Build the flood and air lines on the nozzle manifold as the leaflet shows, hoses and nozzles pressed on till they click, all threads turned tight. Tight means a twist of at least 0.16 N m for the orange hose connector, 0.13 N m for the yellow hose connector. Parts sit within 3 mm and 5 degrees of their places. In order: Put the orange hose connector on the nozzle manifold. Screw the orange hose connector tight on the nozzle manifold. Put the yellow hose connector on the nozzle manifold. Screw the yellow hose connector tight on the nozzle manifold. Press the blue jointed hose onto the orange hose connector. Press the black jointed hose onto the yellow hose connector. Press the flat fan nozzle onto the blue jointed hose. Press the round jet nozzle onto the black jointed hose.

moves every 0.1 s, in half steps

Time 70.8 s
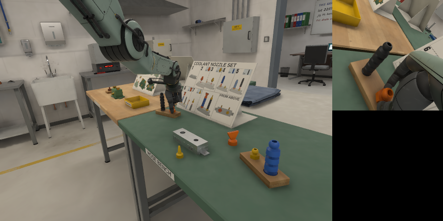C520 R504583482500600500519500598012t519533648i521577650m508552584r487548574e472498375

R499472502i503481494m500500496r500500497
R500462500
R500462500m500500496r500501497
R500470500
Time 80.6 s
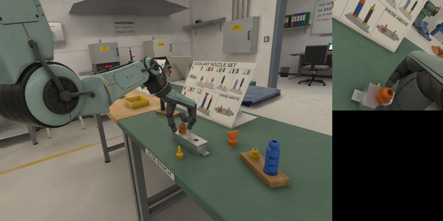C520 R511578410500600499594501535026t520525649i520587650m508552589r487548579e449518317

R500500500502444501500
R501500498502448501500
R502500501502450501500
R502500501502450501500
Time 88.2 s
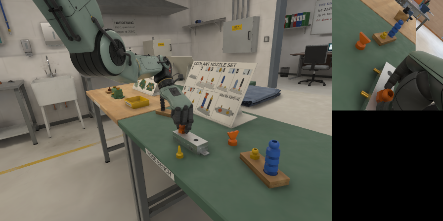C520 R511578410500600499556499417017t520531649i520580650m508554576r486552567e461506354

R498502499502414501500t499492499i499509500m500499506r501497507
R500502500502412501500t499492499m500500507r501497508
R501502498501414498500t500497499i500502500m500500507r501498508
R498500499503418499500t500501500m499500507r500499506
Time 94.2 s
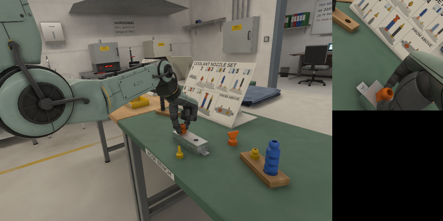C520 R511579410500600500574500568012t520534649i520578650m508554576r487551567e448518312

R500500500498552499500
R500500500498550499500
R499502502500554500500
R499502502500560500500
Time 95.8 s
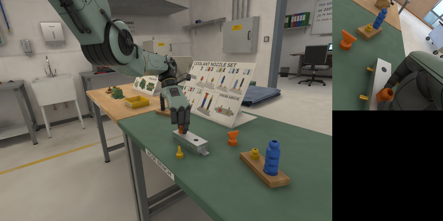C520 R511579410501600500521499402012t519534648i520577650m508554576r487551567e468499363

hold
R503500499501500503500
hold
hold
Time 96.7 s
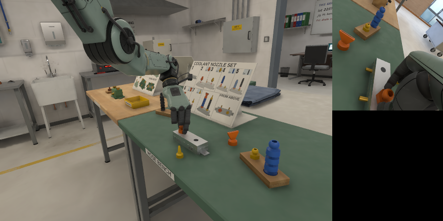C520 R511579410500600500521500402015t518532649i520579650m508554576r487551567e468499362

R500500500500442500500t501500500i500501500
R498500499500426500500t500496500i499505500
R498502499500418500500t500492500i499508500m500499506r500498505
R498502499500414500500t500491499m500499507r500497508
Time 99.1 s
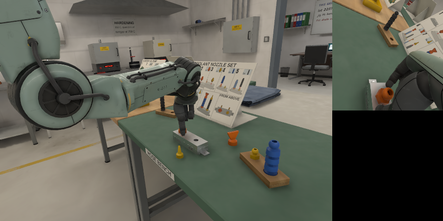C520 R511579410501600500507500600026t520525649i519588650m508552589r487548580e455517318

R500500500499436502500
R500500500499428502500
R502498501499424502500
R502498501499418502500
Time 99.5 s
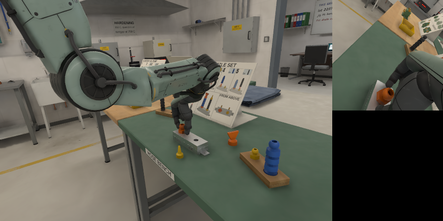C520 R511579410501600500456500590026t520525649i519588650m508552589r487548580e467514328

R500500500497414501500
R500500500497420501500
R500498500496428503500
R500498500497450501500
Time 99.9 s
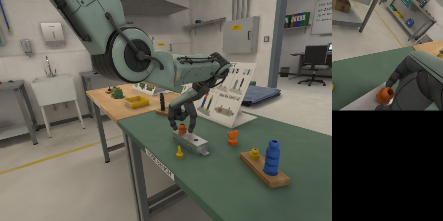C520 R511579410500600501409500542026t520525649i519588650m508552589r487548580e481505342

R500498500497478501500
hold
hold
hold
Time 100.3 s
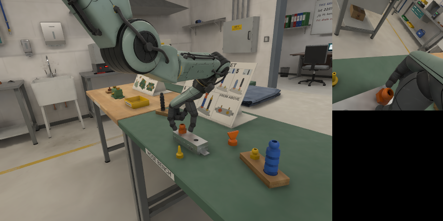C520 R511579410500600500406500533026t520525649i519588650m508552589r487548580e483503345

R500502500500492500500t500503500i501494500
R498504499500486500500t500505500i501493500
R499502497498486499500i501493500
R500500500499490497500t499504500i500493500
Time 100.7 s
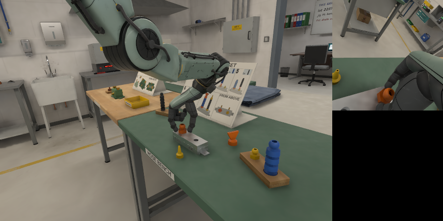C520 R511579409500600499403500525018t520529649i520582651m508552589r487548580e484502347

R500500500500494500500t499504500i500493500
R500500500500496500500t500504500i500498499
Rt500504500
R502500501500504500500t501500500i501495499
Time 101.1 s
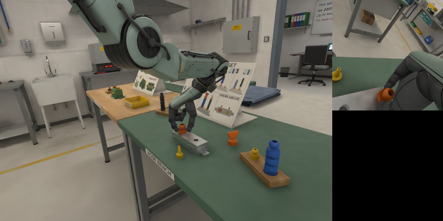C520 R511579410501600500402501522014t519533649i520580650m508553590r487548580e484501348

R500500500500524500500t501506499i502487498m500500498r500500499
R501500498500550500500t501513496i503480495m500499496r500500496
R501500498501572498500t501519495i503477493
R503500499501584498500m500500496r500500496
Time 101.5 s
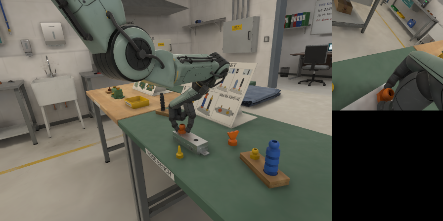C520 R511579410501600499416501554012t519534648i521577651m508552586r487548576e478507339

R503500499503588499500t502518495m500500496r500500497
R503500499503588499500t503518495m500500496r500500497
R503500499501582498500m500500496r500500497
R503500499501574498500m500500496r500501497
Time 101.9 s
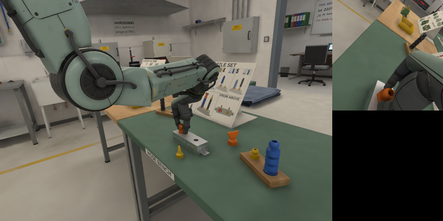C520 R511579410500600499465501594011t519534648i520577651m508552582r487548573e464515325

R504500497503570499500
R502500496503564499500m500500496r500501497
R502500496501558498500
R502500496499554497500
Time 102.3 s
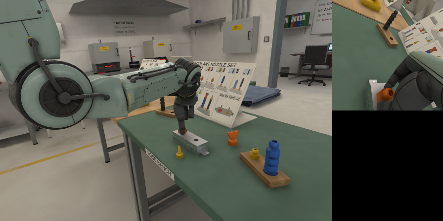C520 R511579410499600500514500599011t520534648i520577651m508552577r487550569e454518317

R502500496499554497500m500502499r500501498
R502500496501552498500
R502500496501550498500
R502500496501550498500
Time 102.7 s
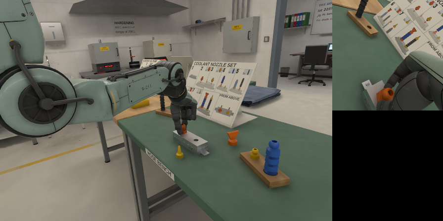C520 R511579410500600500547500588012t520534648i520577651m508554576r487551567e449518313

R502500496501550498500
R502500496498550499500
R499500497498550499500
R499500497498552499500
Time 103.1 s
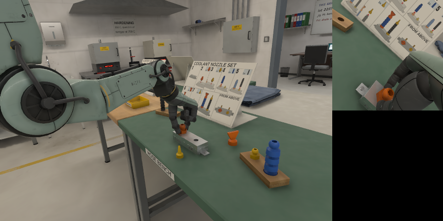C520 R511579410500600500576500565012t521534649i520577651m508554576r487551567e448518313

R500500496500552500500t500518495r499501500
R500500496500554500500
R499500497498560499500
R499500497498564499500
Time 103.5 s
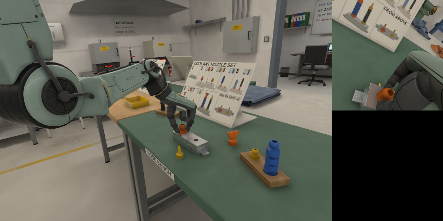C520 R511579410500600501596500528012t521534649i520577651m508554576r486551567e449518319

R501500498497568501500
R501500498497574501500
R499500497498578499500
R499500497498582499500
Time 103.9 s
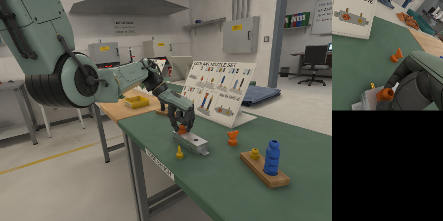C520 R511580410501600500594499467013t520534649i521577650m508554576r486552567e454514334

R501500498499586502500
R501500498499586502500
R498500499499584502500
R498500499499578502500
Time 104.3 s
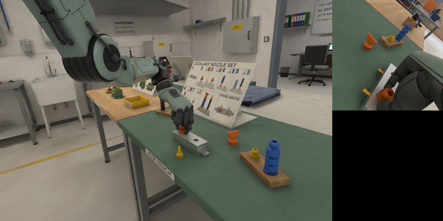C520 R511580410501600500561500420013t520533649i521576650m508554576r486552567e462506354

R500500500499568502500
R500498500497552501500
R500498500499526502500
hold
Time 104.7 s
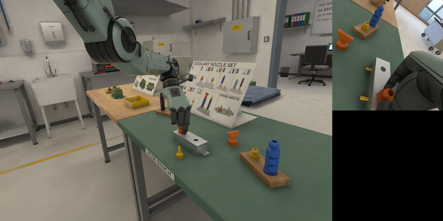C520 R511580410500600499518499402013t520533649i521576650m508554576r486552567e469498364

R498498499500500500500
hold
R500500500
hold
hold
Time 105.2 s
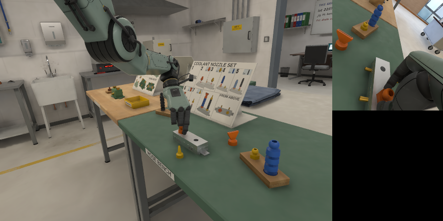C520 R511580410500600499518499402013t520533649i521576650m508554576r486552567e469498364

R498500499500498500500t500511497i502488497
R500498500t500502500i500498500
R500498500500496500500t500499500i500501500
R500498500500488500500
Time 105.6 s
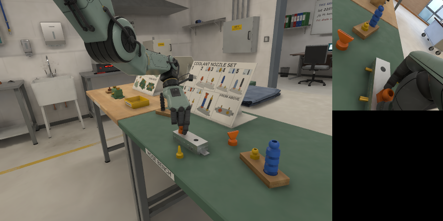C520 R511579410500600499520499402015t520531649i520578651m508554576r486552567e468498363

R498498499500466500500i500500499
R498500499500440500500t500499500i500501500
R500500500500426500500t500496500i500504500
R500500500501418498500t499492499i499509499m500501504r500498505
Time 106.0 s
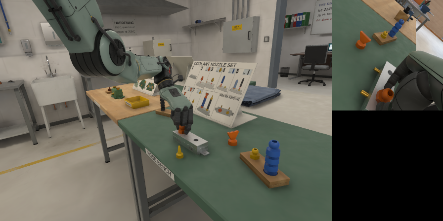C520 R511579410499600499556500417018t520530649i520580651m508554576r486552567e461506354

R500500500501414498500t499491500i499510499m500498508r501497508
R500500500501414498500t499495500i499506499m500498509r501498509
R500500500501414498500t500501500i500501500m499498508r501499507
R501500498503418499500m499500506
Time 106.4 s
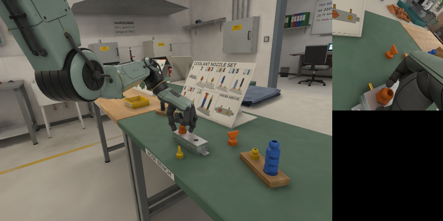C520 R511579410500600499595500469029t519523649i519589650m508552586r487549577e454514334

R501500498502422501500i500498500m500500503r500500503
R500500500503426499500m500501502
R500500500503434499500i500499500
R500500500503440499500m500500501
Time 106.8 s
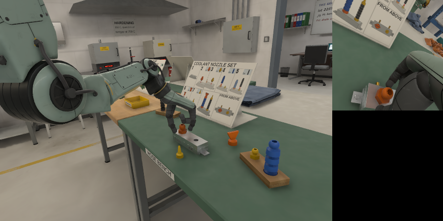C520 R511579409500600499597500524026t519525648i520588650m508553589r487549580e450518319

R502500501503442499500
R502500501502444501500
R500500500502448501500
R500498500503452499500
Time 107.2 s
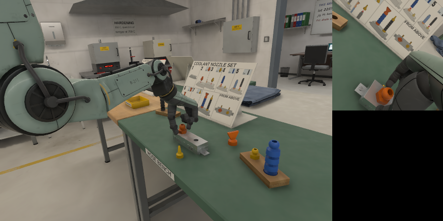C520 R511579409500600499578501562026t519525648i520588650m508552589r487549580e448518313

R502498501503452499500
R503500499502452501500
R501500498500452500500
R500500500500452500500
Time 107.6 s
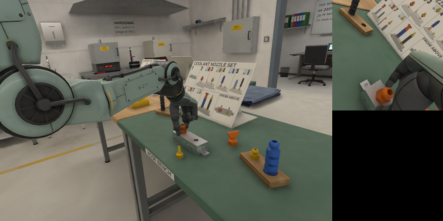C520 R511579409501600499550500587026t519525648i520588650m508552589r487549580e448518312

R500500500499452502500
R502500501499450502500
R502500501500446500500
R501500498500444500500
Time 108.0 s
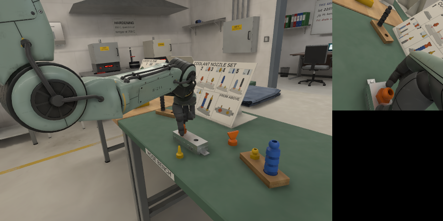C520 R511579410501600499518500598026t519525648i520588650m508552589r487549580e453518316

R501500498499442502500
R502500501499434502500
R502500501499428502500
R502500501499424502500
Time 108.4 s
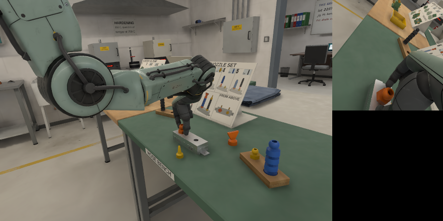C520 R511579409501600500463500593026t519525648i520588650m508552589r487549580e464515325

R500500500497418501500
R500500500497414501500
R500500500496420503500
R500498500496430503500
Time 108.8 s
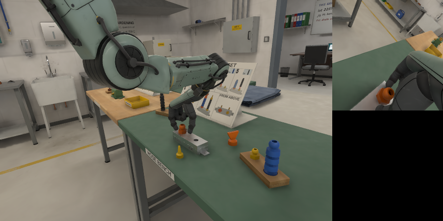C520 R511579410501600501420500560026t519525648i520588650m508552589r487549580e478508339

R500498500497450501500
R500498500497476501500
hold
hold
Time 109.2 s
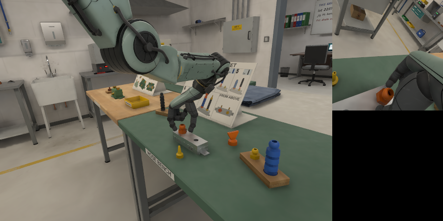C520 R511579410500600500406500533026t519525648i520588650m508552589r487549580e483503345

hold
R500502500498496499500t500503500i500497500
R500504500500492500500t500504500i500496500
R498504499500494500500t500504500i500496500
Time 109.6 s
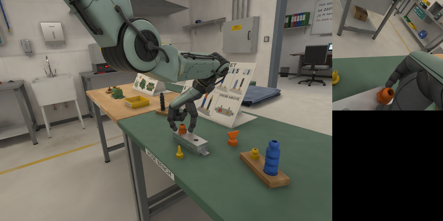C520 R511579410500600500405500530023t520527648i520586650m508552589r487549580e483502346

R501500498500496500500t500504500i500496500
R500498500500492500500t500503500i500496500
R500500500500488500500t500503500i500496500
R500500500500490500500t500503500i501496500
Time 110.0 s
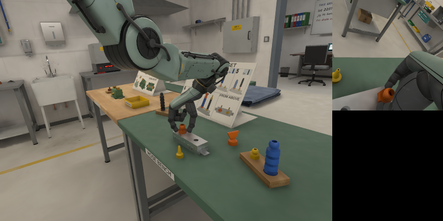C520 R511580409500600500403500525017t520531648i520582650m508552589r487549580e484501348

Rt500503500i501496500
Rt500504500i499500500
R500500500500504500500i499501500
R500500500500526500500t500503499i500494499
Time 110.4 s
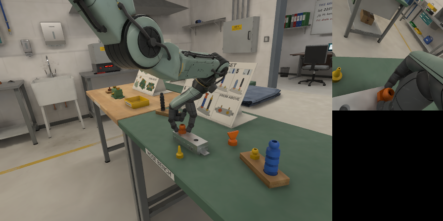C520 R511579410500600500403500523014t520534649i520581650m508552589r487549580e484501348

R500502500501552498500t501512497i502485497m500500497r500500497
R498500499501572498500t502521494i504477493m500500496r500500496
R499500497501584498500t503523493i504477492
R501500498500586500500t503524493i504476492m500500496r500500497
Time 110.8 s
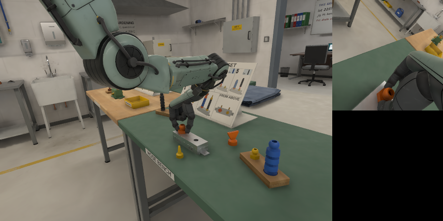C520 R511580410501600499421501561011t519535648i521578650m508552586r487549577e475510335

R501500498502584501500m500500496r500500497
R501500498503582499500m500500496r500500497
R501500498502574496500t504523492m500500496r500500497
R501500498501568498500m500500496r500501497
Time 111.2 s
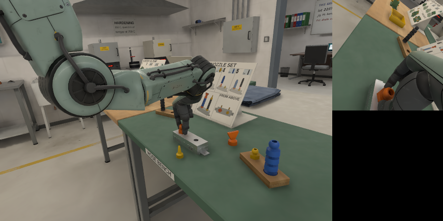C520 R511580410500600499478501598011t518536648i521579650m508552581r487549573e461516322

R501500498501566498500
R501500498501560498500t504522493m500501497r500501497
R501500498501554498500
R501500498501552498500
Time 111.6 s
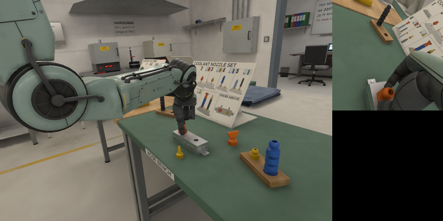C520 R511580410499600499519501598011t519536648i521579650m508553577r487550570e452518315

R501500498501550498500t504523493m500501499r499501498
R501500498499550497500
R501500498499550497500
R501500498501550498500
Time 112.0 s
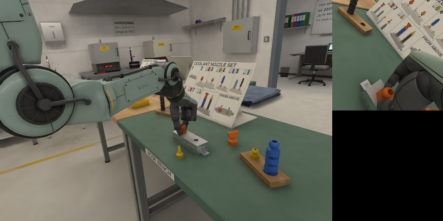C520 R511580410500600500559500581012t521535648i521578650m508554576r486551567e448518312

R501500498500548500500
R500500500498550499500
R500500500498552499500
R500500500500552500500
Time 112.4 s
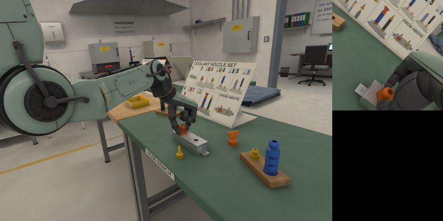C520 R511580410500600500583500556012t521535648i521578650m508554576r486551567e448518314

R501500498500552500500
R501500498498556499500
R501500498498558499500
R501500498500550500500
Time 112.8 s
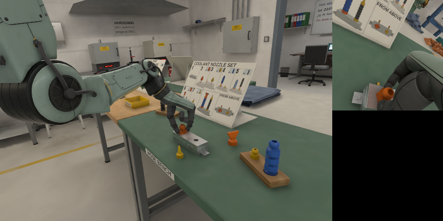C520 R511580410501600500599499513012t519535648i522578650m508554576r486551567e450517321

R501500498500542500500
R502500496497534501500
R502500496497530501500t508523493r500501500
R500500496499526502500
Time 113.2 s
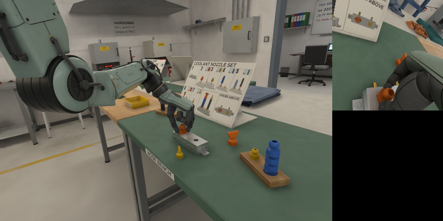C520 R511580410501600500599499485012t516535648i522577650m508554576r486551567e452516329

R501500494500522500500
R501500494500520500500t510524493
R499500493497520501500
R499500493497518501500
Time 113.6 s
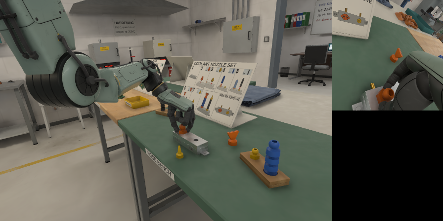C520 R511580410501600500596499471012t516534648i522577650m508554576r486552567e453515333

R499500493499516502500t512525492i502478492
R499500493499514502500
R499500493499510502500
R497500492499508502500t515525492i501479493
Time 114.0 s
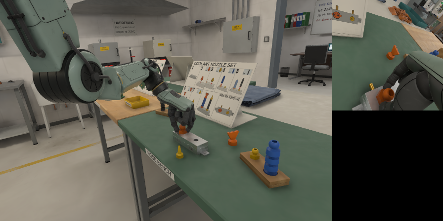C520 R511580410501600500593499463012t514534648i523577650m508554576r486552567e454514336

R497500492500508500500
hold
R499500493497504501500t517525492
hold
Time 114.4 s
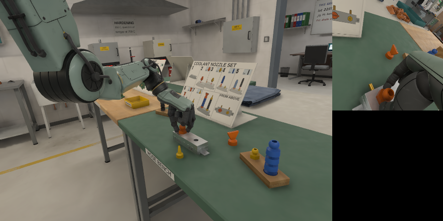C520 R511580410501600500592499461012t515534648i523577650m508554576r486552567e454514336

hold
Rt509513497i500489497
Rt499500500i500499500
R498500495499502502500t500499500i500501500
R498496495499500502500
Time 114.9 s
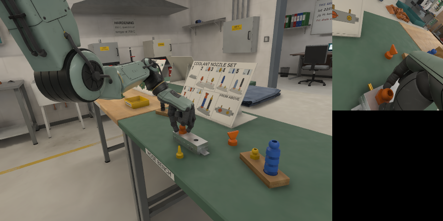C520 R511579409501600499592499461015t514532648i523579650m508554576r486552567e454514336

R497476496500492500500t501500500i500501500
R502454496500482500500
R515442487499472502500t501496500i499504500m500499503r500499502
R531446473499466502500t503493500i498507500m500499507r501497507
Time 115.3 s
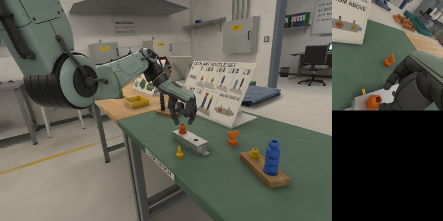C520 R513569407501600499597499476018t515530648i523581650m508554578r486551568e453515331

R550462458502462501500t503494500i497507499r501497508
R564478447500462500500t503497500m500500507r501498508
R569486442500464500500t502499500m500500506r500499506
R569486442500464500500m500499506r500500504
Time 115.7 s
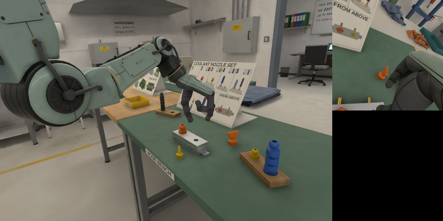C520 R525564397500600499600500501025t518526648i520587649m508553586r487548577e452518319

R569486442501462498500m500500503
R569486441501464498500m500500502
R569486441501464498500
R571488441501464498500
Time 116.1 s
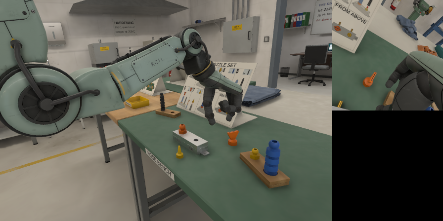C520 R541561384500600499596500529025t519526648i520587649m508553589r487549579e451518313

R569488442501464498500
R568486444500464500500
R561486448498468499500
R553488455499472497500
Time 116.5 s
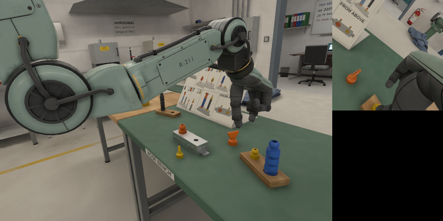C520 R556558372500600500584500554025t519525648i520587649m508553589r487549579e458518314

R541492467501480498500
R527494477500486500500
R512498488
hold
